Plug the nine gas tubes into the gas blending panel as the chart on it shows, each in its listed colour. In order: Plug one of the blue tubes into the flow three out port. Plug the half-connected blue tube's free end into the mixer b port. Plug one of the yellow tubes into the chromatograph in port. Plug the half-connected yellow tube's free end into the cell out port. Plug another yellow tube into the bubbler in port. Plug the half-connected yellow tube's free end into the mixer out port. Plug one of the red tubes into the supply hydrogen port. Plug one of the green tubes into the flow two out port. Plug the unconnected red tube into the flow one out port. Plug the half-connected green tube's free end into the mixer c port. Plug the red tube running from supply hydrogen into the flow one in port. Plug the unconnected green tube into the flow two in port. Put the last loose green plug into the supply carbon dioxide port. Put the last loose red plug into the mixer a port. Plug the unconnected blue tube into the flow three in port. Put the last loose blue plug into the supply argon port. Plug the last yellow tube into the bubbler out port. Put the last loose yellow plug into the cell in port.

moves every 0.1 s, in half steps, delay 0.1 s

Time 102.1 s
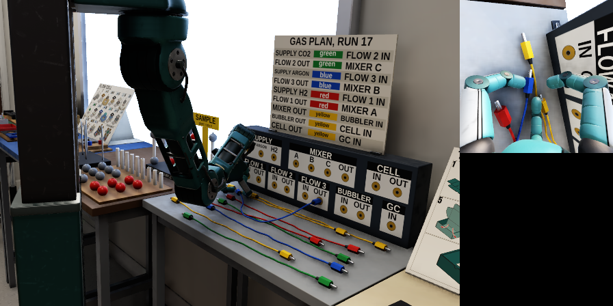C513 R511606598534577554594468486039t500472636i524514636m476514636e480575508

hold
Rt500504500i498499500m502499500
Rt500506500i496498500m504498500
hold
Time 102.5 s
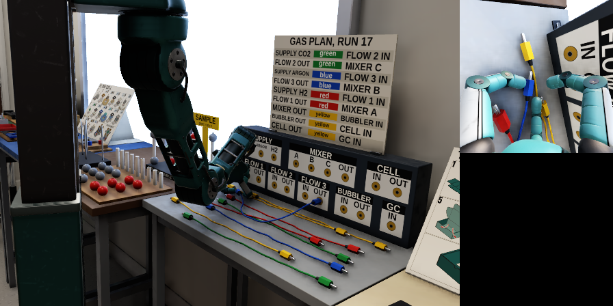C513 R512607598534577554594469486035t500475636i522513636m478513636e480575508

Rt500504500i496498500m504498500
Ri496498500m504498500
Rt500502500i496498500m504498500
Rt500503500i496498500m504498500
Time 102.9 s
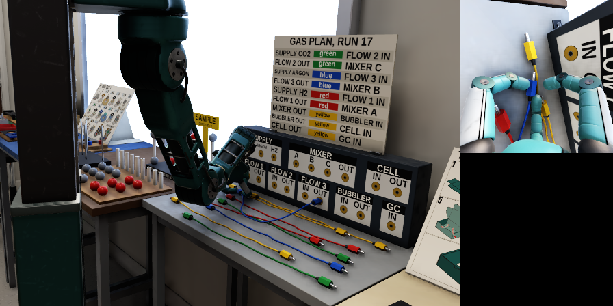C513 R512607598534577554594468486025t500479636i518510636m482510636e480575508

Rt500504500i496498500m504498500
Rt500504500i496498500m502499500
Rt500499500i496498500m499500500
Ri496498500
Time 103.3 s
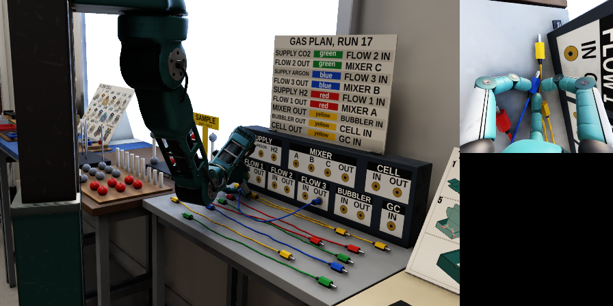C513 R512607598534577554594468486018t500482637i513508636m484509637e480575508

Ri496498500
Rt500502499i499500499m502499499
Rt500505498i497498497m506497497
Rt500505500i498499500m504498500
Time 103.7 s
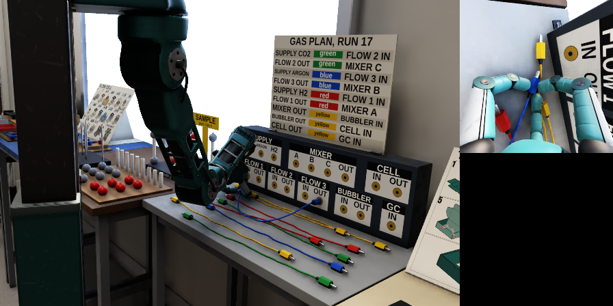C513 R512607598534577554594468486015t500482636i510506635m485509636e480575508

Rt500500501i501500501m500500501
Rt500502499i499499500m503498498
Rt500504496i495497496m507496494
Rt500506496i493496495m508495494
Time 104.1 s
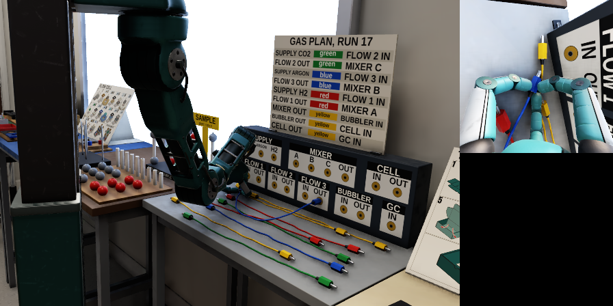C513 R512607598534577554594468486013t500483636i509505635m485508636e480575508

hold
Rt500507497i495497498m509495494
Rt500505498i499499501m507496496
Rt500505497
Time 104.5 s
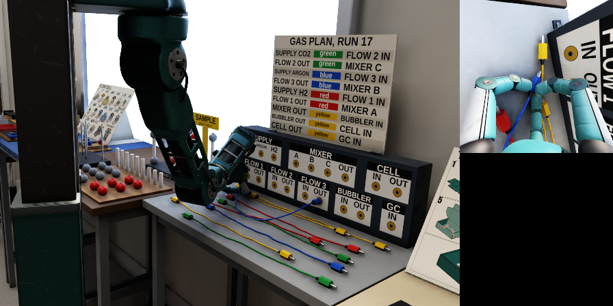C513 R512607598534577554594468486011t500483637i506504633m485508637e480575508

Rm507496495
R500500500499502499500i500500501
R500496500500508500500
R499494499500516500500
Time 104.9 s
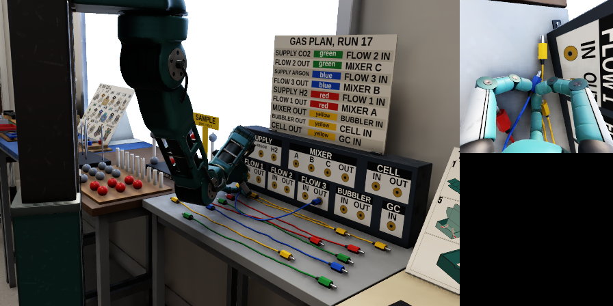C513 R512606598535577553593468484011t500483637i506504633m486508637e479576508

R499494499500524500500
R499496499501530499500
R499500499501532499500
R499502499500528500500
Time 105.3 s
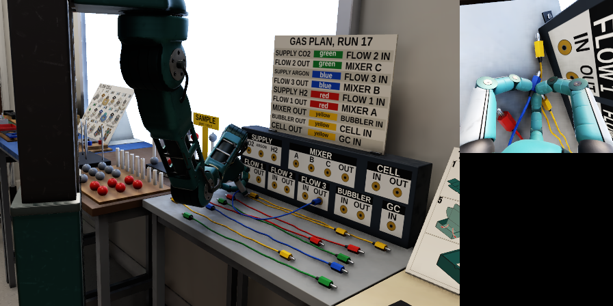C513 R512606597546577545588468465011t500483637i507504634m486508637e476577507

R499504499500522500500
R499504499500514500500t500503498m504497497
Rt500501499m501499499
R501502499500502500500t500499500i501500500m499500500
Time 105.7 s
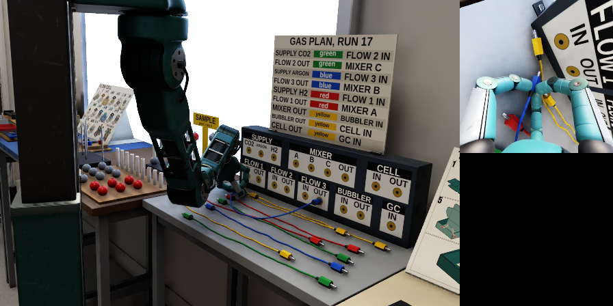C513 R512606597551577539583468455011t500483637i507504634m486508637e475577508

R500502500t500498500i502501500m498501500
Rt500497500i503502500m498501500
Rt500497500i503502500m497502500
Rt500493500i511506502m494504500
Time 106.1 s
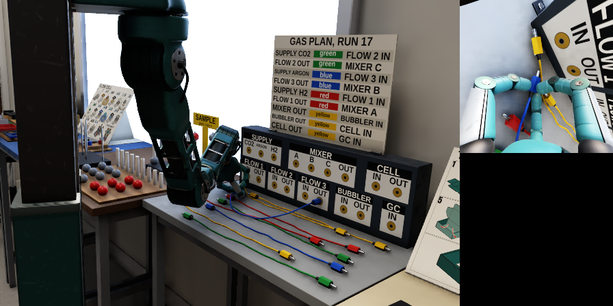C513 R512607597551577539583468455016t500480637i509505634m484510637e475577508

Rt500495500i511506502m495503500
Ri510506502
hold
hold
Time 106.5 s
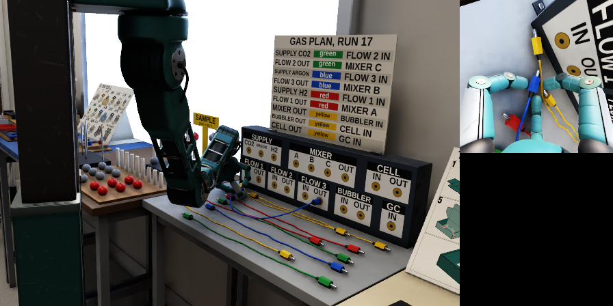C513 R512607597551577539583468455032t500475637i520512636m479512637e475577508

hold
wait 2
R497494497
R489482491
R482472486
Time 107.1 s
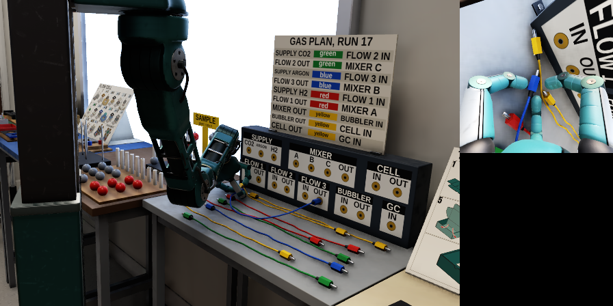C513 R511605596551577539583468455033t500475637i521512636m479512637e474577507

R481468485
R481466485
R482466486
R482468486
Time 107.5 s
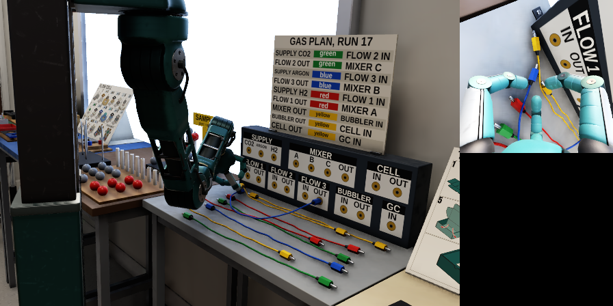C513 R506597593551576540583468455033t500475637i521512636m479512637e473578506

R481468485
R484472488
R492486494
R499496499
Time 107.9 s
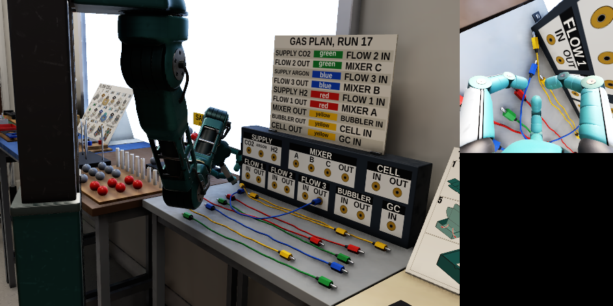C513 R503592591551577539583468455033t500475637i521512636m479512637e472578507

hold
hold
R512514508500494500500t500501500i499500501m501499500
R522528515500486500500
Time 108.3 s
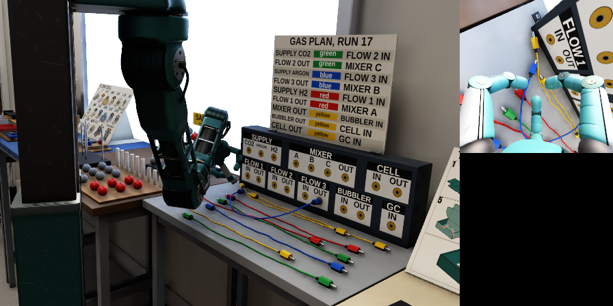C513 R504593591550577540584468456032t500475637i521512636m479512637e472578507

R530538522500476500500t500501500i499500500
R533542525500470500500
R530542522500478500500
R522540518
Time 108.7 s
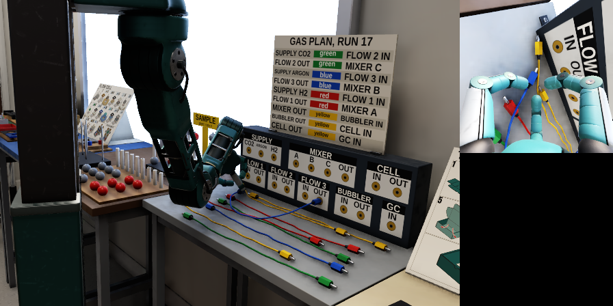C513 R511602596543577548590468472030t500476637i520512636m480512637e477576507

R513532512
R508522509
R504510504
hold
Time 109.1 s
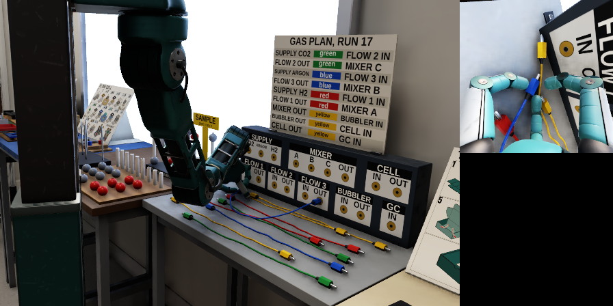C513 R513607599542577549591468472030t500477636i520512636m480512637e478576508

R500504500
Rt500502500i498499500m503498500
Rt500505500i496498500m505497500
hold
Rt500504500i496498500m505497500
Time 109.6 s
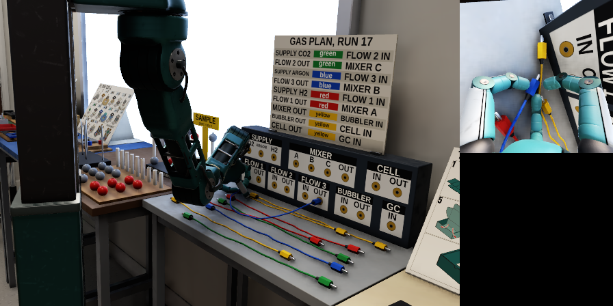C513 R512607599542577548591468472023t500481636i517510636m483510637e478576508

Rt500499500i496498500m501500500
Ri496498500
Ri496498500
Ri496497500
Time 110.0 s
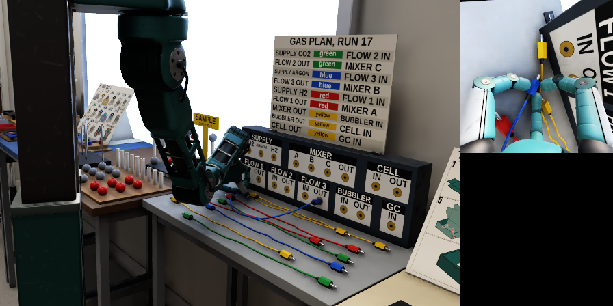C513 R513607599542577548590468472019t500480636i513508636m484509637e478576508

Ri496498500
Rt500503499i498499498m504498498
Rt500505498i496498496m507496496
Rt500507496i494496494m509495494
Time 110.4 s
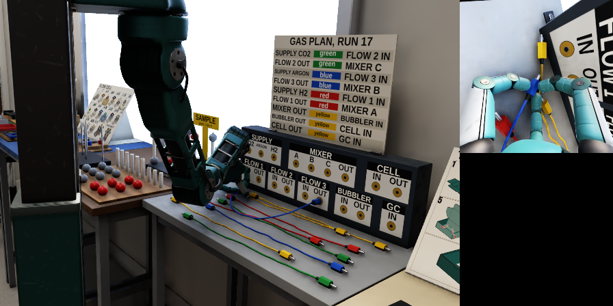C513 R512607598542577548590468472015t500481636i510506635m486508636e478576508

R500500500
R500492500t500506497i496498498m507496495
R500484500t500504498i501500502m505497497
R501474501i502501503
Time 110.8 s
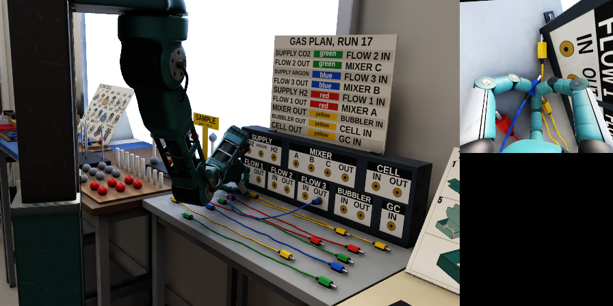C513 R512606598542577548590468472011t500482636i507504632m487508636e478576508

R501472501t500505498
R500482500m505496496
hold
Rt500503498i501500501m504497497
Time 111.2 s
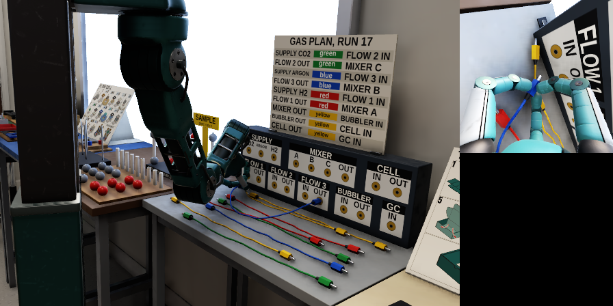C513 R512602598542577548590468472012t500483636i508505635m487508636e478575509

hold
R501496499i500500499m503497498
R503476497
R506454492503502500500
R517440471506506500500
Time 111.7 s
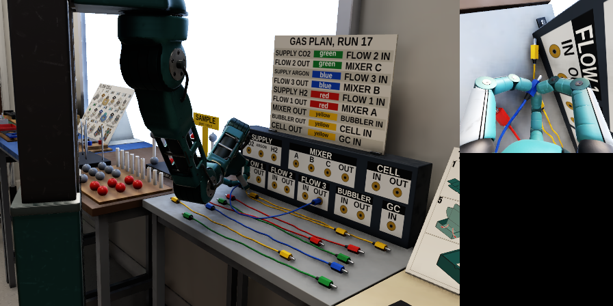C513 R513598598542577549590468472012t500482636i508505634m487508636e479575510

R530438449508510503500
R540444433510512505500i499500500m504497498
R543454425510514502500t500504497i499499499m505497497
R546458422510514502500i498499499m506496496
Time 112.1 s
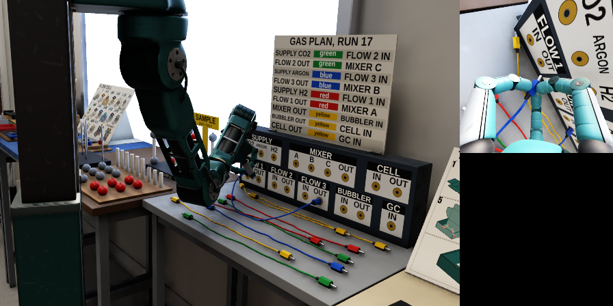C513 R520586586544574550589472463012t500482636i508505634m487508636e482577504

R546458422511514504500t500505496i497498498m506496495
R546458422511514504500t500506496m507495495
R546460422510514502500i497498498m508495494
R546458422510514502500m508495494
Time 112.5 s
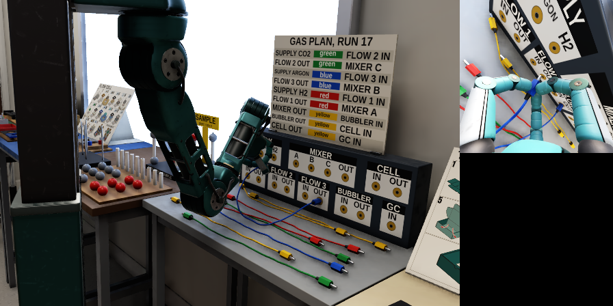C513 R529576569548571552585477452011t500483636i507504633m487508636e486579496

R547460424511514504500
R553466427511514504500m508495494
R560478439508514503500
R565506474507512502500i499500500m507495495
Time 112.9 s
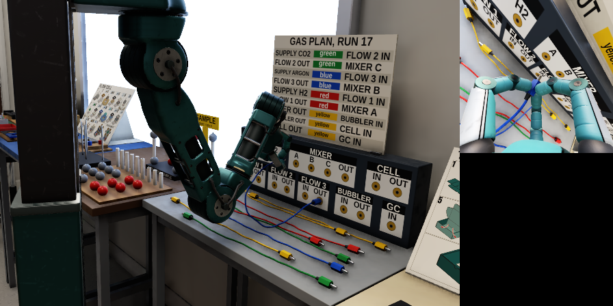C513 R540568553552567553580484442010t500483636i506504632m487508636e492579489

R565534510507508502500t500505497i500500501m506496496
R548542524503506500500m506496496
R530532524t500506496m507495495
R513518515i499499500m507494495
